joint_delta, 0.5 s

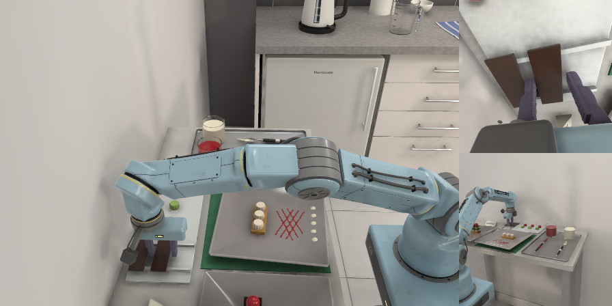R joints -23 58 -34 54 3 89 59, 723 113 27, 0 -1 -100, -100 0 0, 40. Torso joints 434. Camera 507 718 728, 6 -81 -58, -100 -6 -2

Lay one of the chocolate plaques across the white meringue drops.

R496500501513507484504500
